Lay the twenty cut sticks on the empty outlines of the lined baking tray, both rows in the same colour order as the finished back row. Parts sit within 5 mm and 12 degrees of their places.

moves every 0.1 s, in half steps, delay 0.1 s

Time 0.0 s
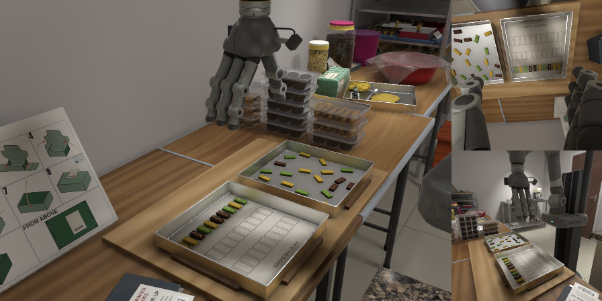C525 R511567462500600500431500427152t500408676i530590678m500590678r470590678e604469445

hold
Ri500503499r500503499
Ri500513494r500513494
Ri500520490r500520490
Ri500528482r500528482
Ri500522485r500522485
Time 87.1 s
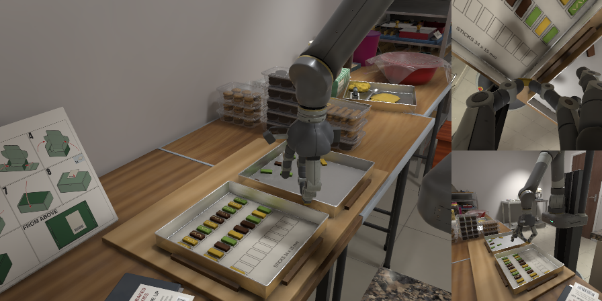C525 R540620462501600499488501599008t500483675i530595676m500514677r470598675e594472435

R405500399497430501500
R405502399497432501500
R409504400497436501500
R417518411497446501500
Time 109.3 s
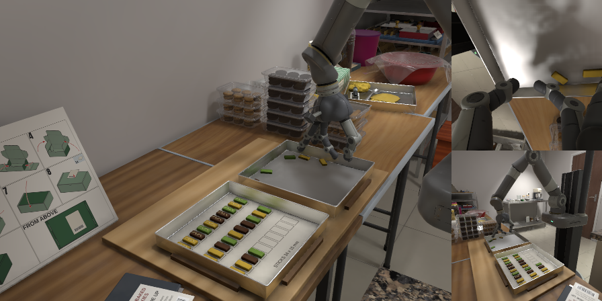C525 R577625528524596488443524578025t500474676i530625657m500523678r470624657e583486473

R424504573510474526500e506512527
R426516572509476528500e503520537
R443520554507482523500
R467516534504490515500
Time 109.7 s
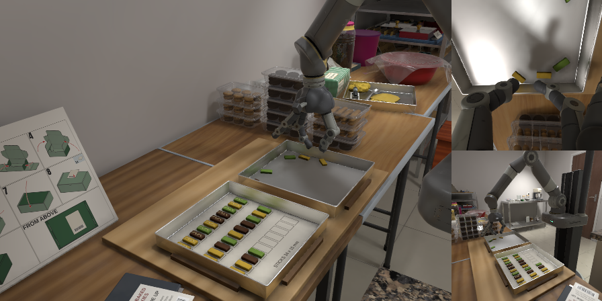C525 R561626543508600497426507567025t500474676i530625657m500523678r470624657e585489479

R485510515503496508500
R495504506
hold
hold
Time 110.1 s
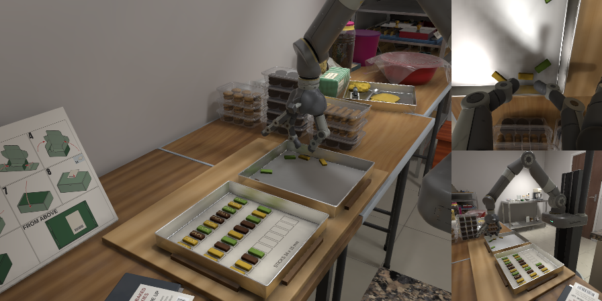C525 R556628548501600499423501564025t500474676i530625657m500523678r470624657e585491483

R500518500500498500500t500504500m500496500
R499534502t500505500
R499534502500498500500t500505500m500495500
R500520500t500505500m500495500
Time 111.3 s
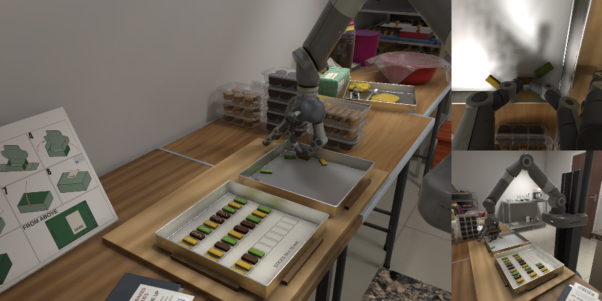C525 R556634548501600500422501563009t500482675i530616665m500515677r470616664e583494485

R500480500i500494504r500492505
R501472498i500493505m500494498r500492505
R501478498i500495503r500492505
Ri500498501r500492505
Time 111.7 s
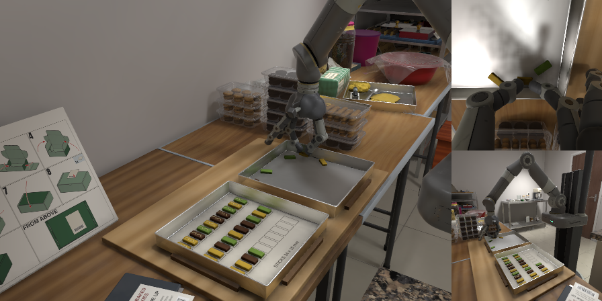C525 R556630548501600500422501562008t500482675i530608670m500514677r470606670e585492484

Ri500502499r500494503
hold
R500498500
R499488497r500497501
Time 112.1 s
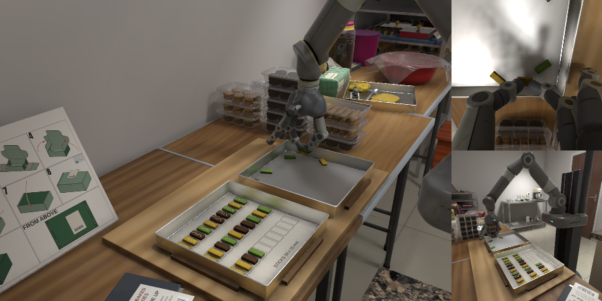C525 R556629548501600500422501562008t500483675i530604673m500514677r470598675e585492483

R496474489
R488458464
R476454437
R465468408500498500500
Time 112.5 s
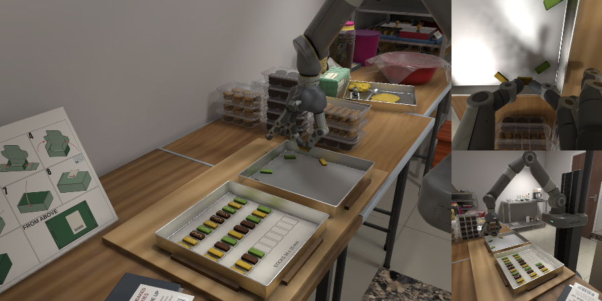C525 R555624545501600500422501563008t500483675i530606672m500514677r470595676e586488479

R457486385
R455496375498498499500
R454500372498498499500
R454502372498498499500
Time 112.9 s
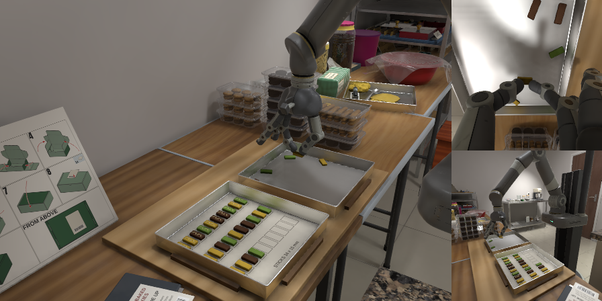C525 R546619521501600500421500562008t500483675i530606672m500514677r470595676e588481465

R454500372498496499500
R454500372
R454500372498498499500
R454500372498498499500
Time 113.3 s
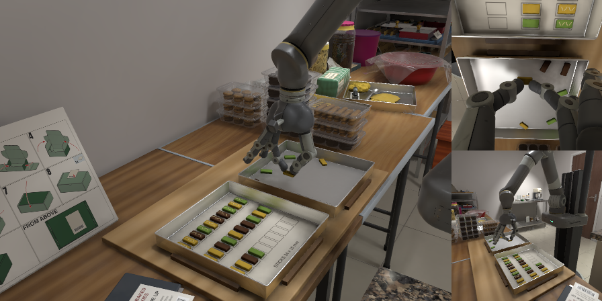C525 R536620493501600500420501560008t500483675i530606672m500514677r470595676e587477452

R454500372
R454502372500498500500e487500446
R453504374498496499500e482506446
R456516382e475512454
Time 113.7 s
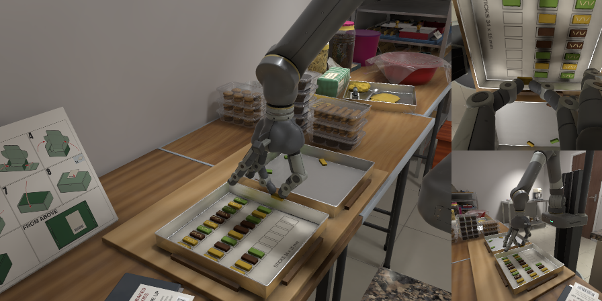C525 R526620465502600500419501559008t500483675i530606672m500514677r470595676e585476441

R462532398
R473546427
R483550455499498502500
R493540482
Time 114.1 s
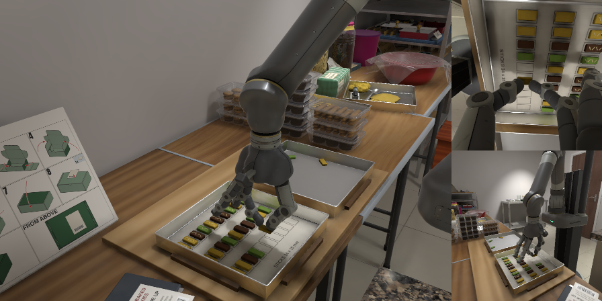C525 R517626443502600499419502558008t500483675i530606672m500514677r470595676e578481431

R500526496
R502516501
R501510503
R499506502
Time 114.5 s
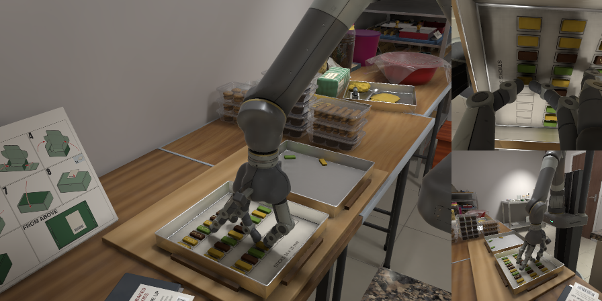C525 R516633440502600499418502557008t500483675i530606672m500514677r470595676e573484431

hold
hold
hold
Rt500501500i500505496m500498499r500507496
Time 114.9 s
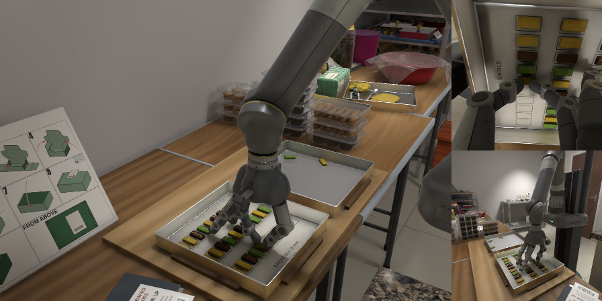C525 R516634440502600499418502557008t500483675i530606672m500514677r470595676e572484431

R500496500t500496500i500514490m500505500r500519489
R503486503t500492501i500513490m500509501r500521488
R508460517501502498500t500492501m500510501r500517489
R517438536500502496500r500514489
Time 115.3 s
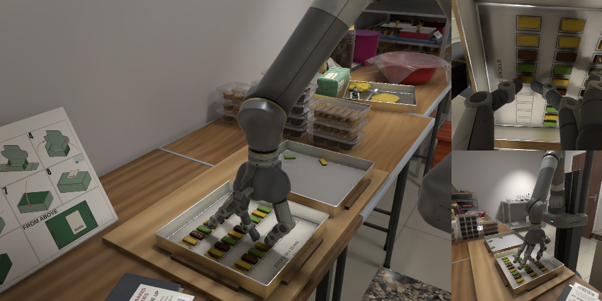C525 R517632441502600499418502557017t500479675i530614666m500519677r470614666e573484431

R533428567498504490500i500504496
R546432597498508486500i500506495
R553458616496512481500
R557486624495512476500i500506495
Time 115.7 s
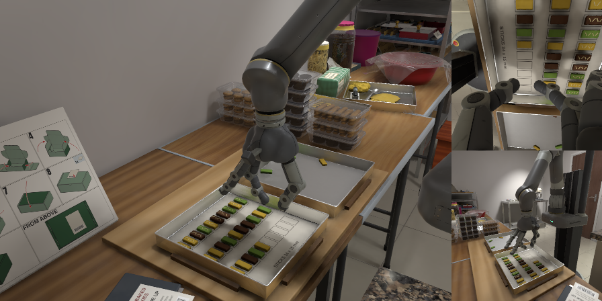C525 R525617457509600498421508561025t500475676i530615666m500524678r470624657e583477436

R558502626496512474500i500505496
R557506622495512476500i500505496
R549514605497510483500
R540522583499506488500i500505496
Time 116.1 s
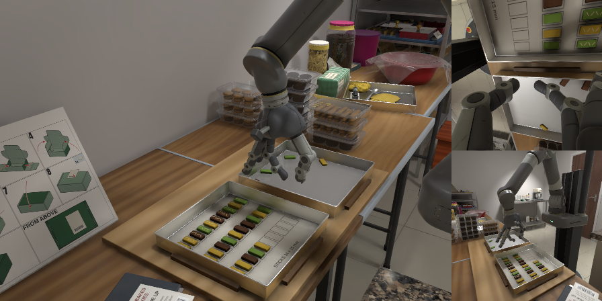C525 R538617484525596492430524567026t500475676i530619662m500524678r470624657e579481447

R524522550501504494500i500505495
R510518522502502496500
R502510505i500504496
R500504500
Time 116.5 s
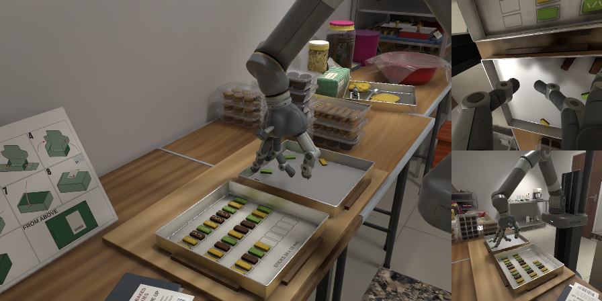C525 R542621493529595491433528569026t500475676i530620661m500524678r470624657e575485454

hold
hold
R500520500
R500540500i500505496
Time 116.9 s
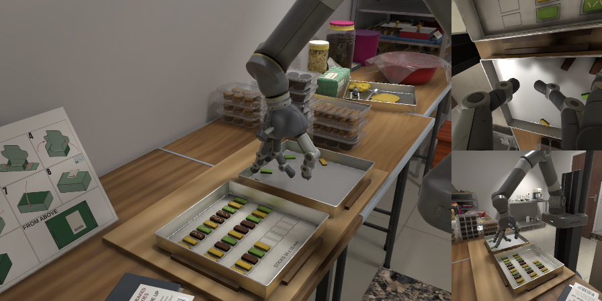C525 R542622493529595491433527569026t500475676i530621660m500524678r470624657e574485454

R502542501
R502530501e481516503
R511516505i500501499
R519504511
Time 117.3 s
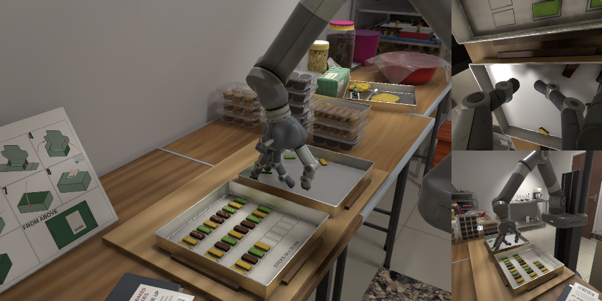C525 R543630493529595491433527569026t500475676i530626656m500524678r470624657e570489455

R524500515
R525500513
R515492507
R505482504498502499500i500498502
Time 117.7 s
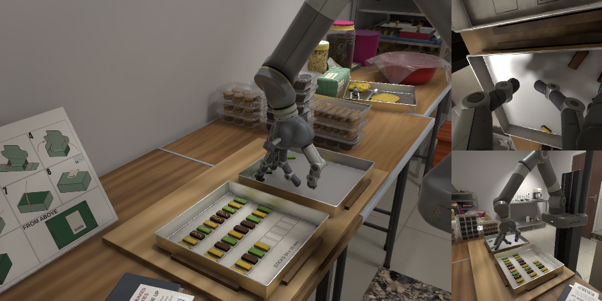C525 R547630496529595491433527569026t500475676i530626656m500524678r470624657e572488456

R495476506499512502500
R488474512503528503500
R478478519505552509500
R466486527506572511500
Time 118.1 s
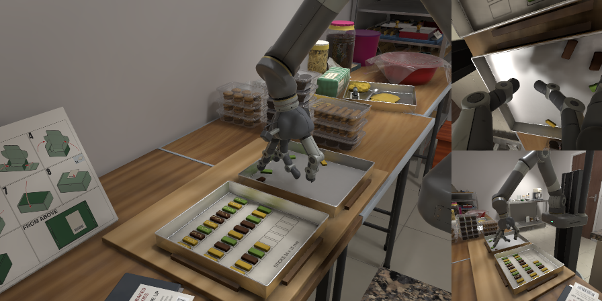C525 R546625498525596488444524579026t500475676i530625657m500524678r470624657e574486456

R453492536510584513500
R443498540514590513500
R438500540516592509500
R437500538516592507500
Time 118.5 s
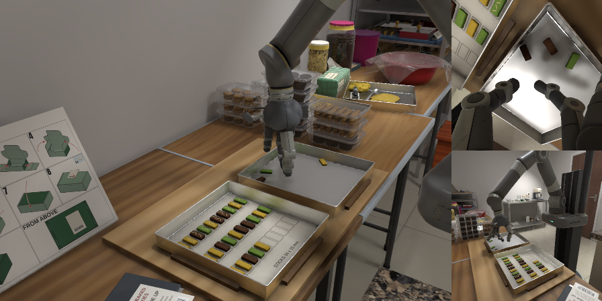C525 R535623506507599486502514599026t500475676i530624657m500524678r470624657e574487458

R445510530518588504500e461524465
R455518522517580501500e455528458
R468522512513560501500
R481518509509538500500
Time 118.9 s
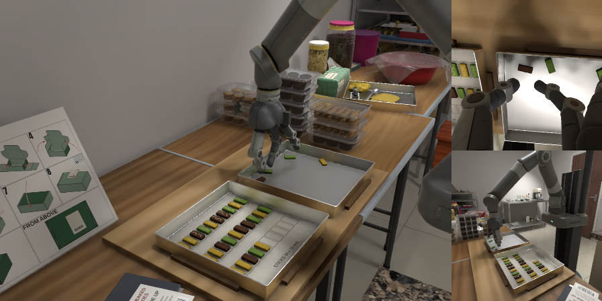C525 R523626512500600496561503579026t500475676i530624657m500524678r470624657e565492452

R493510506504518500500
hold
hold
hold
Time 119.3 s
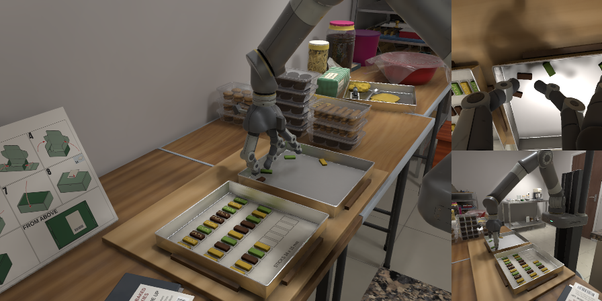C525 R521628513500600499570501571026t500475676i530624657m500524678r470624657e562495449

R499520497502500501500t500505500m500496500
R498536499m500495500
R498532499t500505500
R499518502500500500500t500505500m500495500
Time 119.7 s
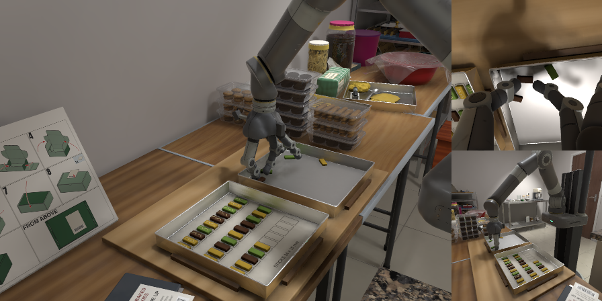C525 R521633513500600500570501571019t500478676i530624657m500520678r470624657e560497450

R500508500t500504500m500495500
Rt500503499m500496499r500499501
Rt500505498i500496503m500492497r500494505
Rt500506498i500491507m500492497r500493506
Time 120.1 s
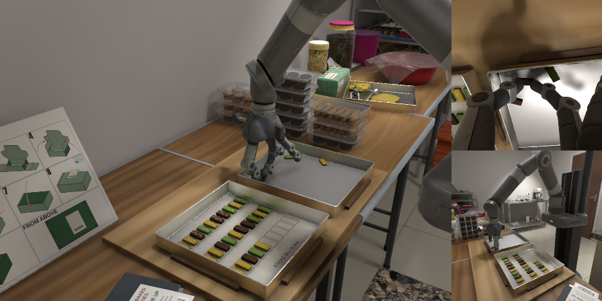C525 R521634513499600500570501571011t500482676i530624657m500516678r470624657e559498450

Rr500492506
Ri500492506r500492506
R502498501i500492506r500492506
R502492501i500492505r500492505
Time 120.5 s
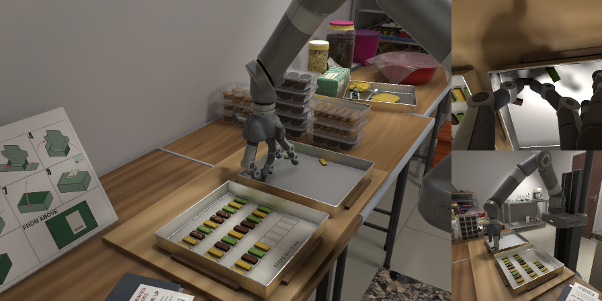C525 R521634513499600500570501571009t500483675i530615665m500515677r470615665e559498450

R501480498i500492505r500492505
R501472498i500492505r500492505
R500480500i500492505r500492505
Ri500492505r500492505
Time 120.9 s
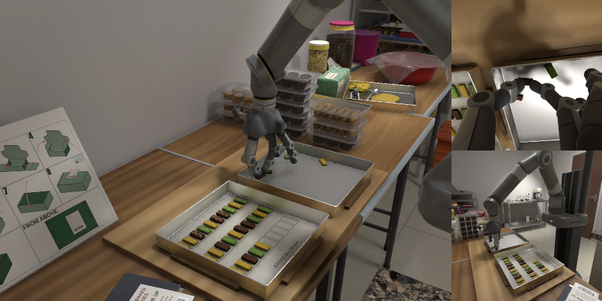C525 R521630513499600500570501571008t500484675i530605671m500515677r470605671e561496449

Ri500494503r500492504
hold
R501496498
R500486489500492500500i500497501r500497501
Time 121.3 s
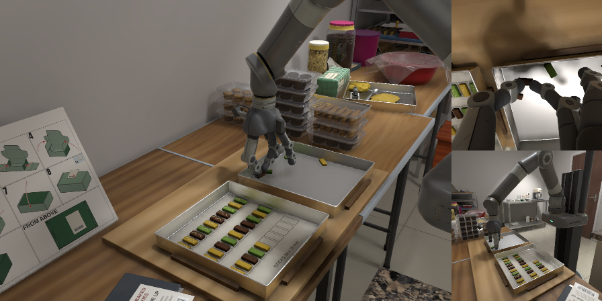C525 R521629513499600500570501571007t500484675i530598675m500515677r470597675e561496449

R501474474500480500500
R500460450500460500500
R498454425500442500500
R497468398498424499500
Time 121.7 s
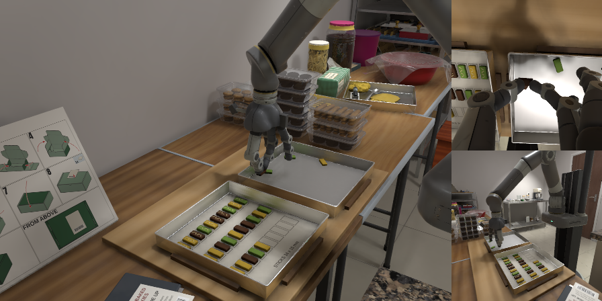C525 R521623505499600500553501585007t500484675i530595676m500515677r470594676e566491446

R497486378498412499500
R497496369498406499500
R498500363498404499500
R499502366500406500500
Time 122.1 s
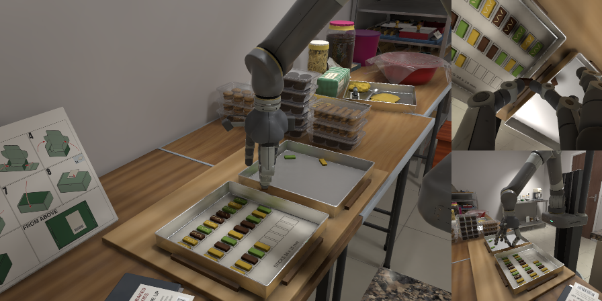C525 R520620478500600499488501599007t500484675i530595676m500515677r470594676e577481439

R498506372500410500500
R499516390499420497500
R498532411499434497500
R498546440498456499500
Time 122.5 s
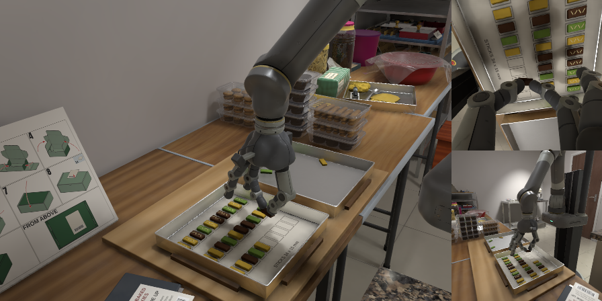C525 R520622452501600500430501571007t500484675i530595676m500515677r470594676e581478433

R500550465498474499500
R500540485497488501500
R502526496
R502516501
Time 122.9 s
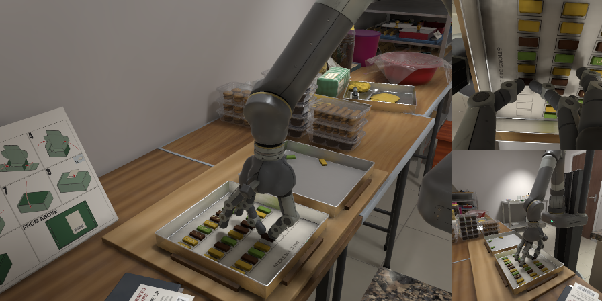C525 R520632444502600499418502557007t500484675i530595676m500515677r470594676e575482431

R500512500
R499506502
hold
hold
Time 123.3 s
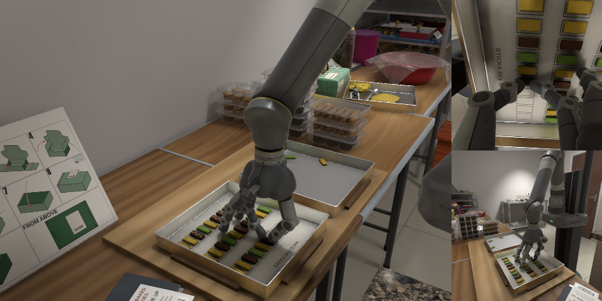C525 R520634445501600499418502557007t500484675i530595676m500515677r470594676e574483432

R500500500
Rr500501500
R500502500t500501499i500507496m500497498r500508496
Rt500495500i500517491m500504500r500517491
R500496500t500491501i500522487m500508501r500526484
R501484503t500490501i500520487m500510501r500521486
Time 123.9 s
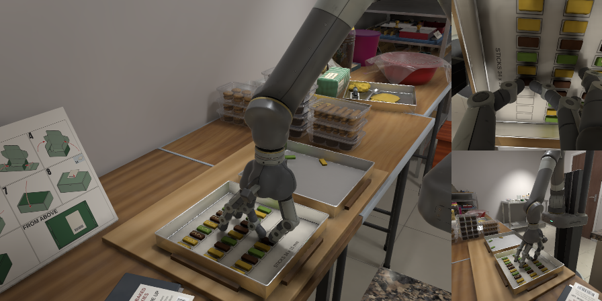C525 R520634445501600499418502557008t500484675i530601673m500515677r470601673e574483432

R511460514499502497500i500515489m500507501r500514489
R526440531499502493500t500496500
R546430558499506488500t500499500r500505496e552468512
R566432582499510482500i500502498
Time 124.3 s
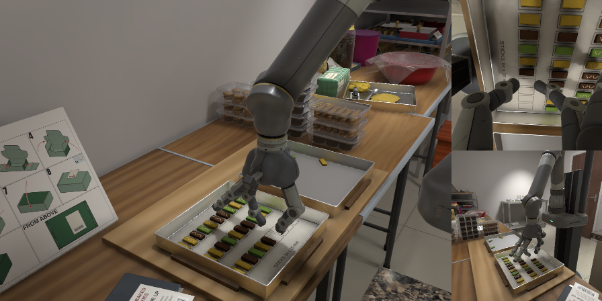C525 R523626448503600498419504558026t500474676i530623658m500524678r470621661e580479433

R577458598497512477500
R581486604494514473500
R580502601494512473500
R575506592496510479500
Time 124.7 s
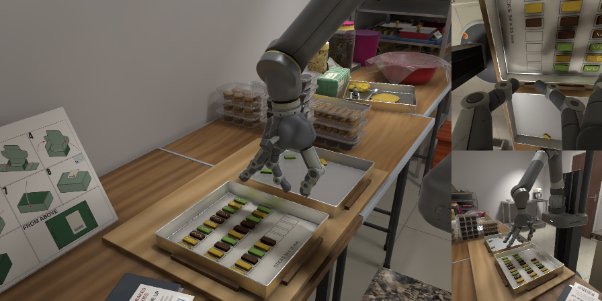C525 R539616468518598495426517565026t500474676i530623659m500524678r470625657e586476440

R557514569498508486500
R535522544498506490500
R515524520501502494500
R504520506
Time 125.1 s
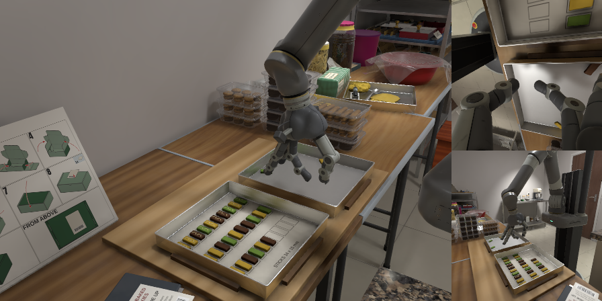C525 R551619483528595490432527569026t500474676i530623659m500524678r470625657e582479447

R500510500
R500504500500500500500
R500500500
hold
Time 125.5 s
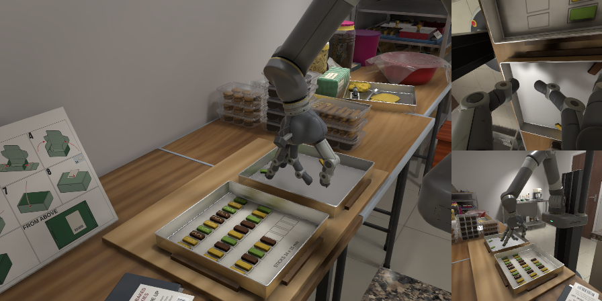C525 R552622484529595491433527569026t500474676i530623659m500524678r470625657e579480448

R500502500
R500522500
R502540501
R502540501
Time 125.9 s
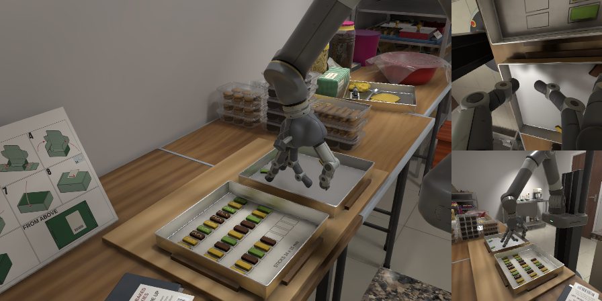C525 R552625484529595491433527569026t500474676i530623659m500524678r470625657e578481448

R503528499
R513514506
R525506513
R531502518i500504496
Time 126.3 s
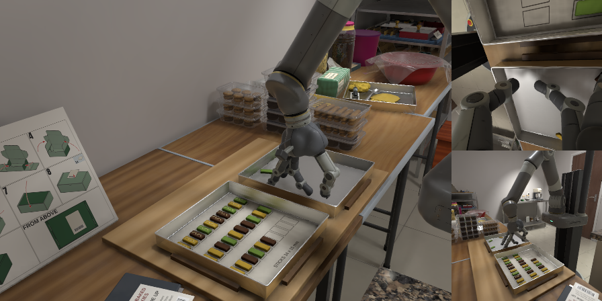C525 R554630485528595491432526569026t500474676i530624657m500524678r470625657e575484450

R531500518i500504496
R519492511i500502498
R506484505499502497500i500502498
R496476505500512500500i500500499
